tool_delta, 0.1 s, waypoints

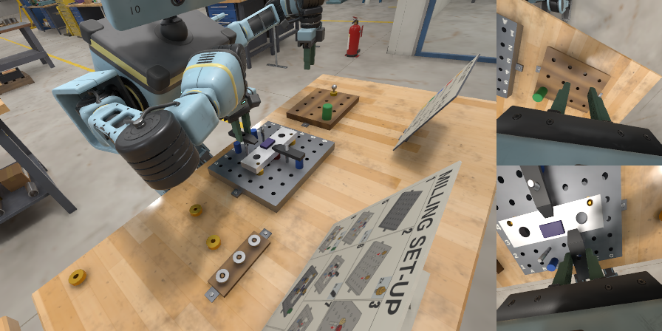R -73 399 597, 0 100 0, -66 0 -75, 25. L 170 340 906, -1 100 1, 49 0 87, 34. Base. Camera 508, -10 65 75, 99 15 0

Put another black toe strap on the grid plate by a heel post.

R500499504499501500489 L500499500 B500500500
